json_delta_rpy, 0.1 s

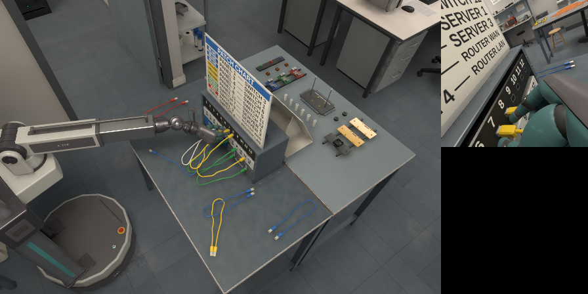R 761 -562 214, 88 -21 -42, -25 -97 -3, 8, tips 15 28 122, 15 67 123, 7 35 85, -9 31 77, -18 31 69. Base. Camera 26 -1199 1400, 44 40 -80, 67 -74 0

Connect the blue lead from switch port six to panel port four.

{"arm": {"position": {"x": -11.7, "y": 4.9, "z": 4.2}, "rotation": {"roll": -0.3, "pitch": 1.1, "yaw": 1.5}, "grip": 0.11}}
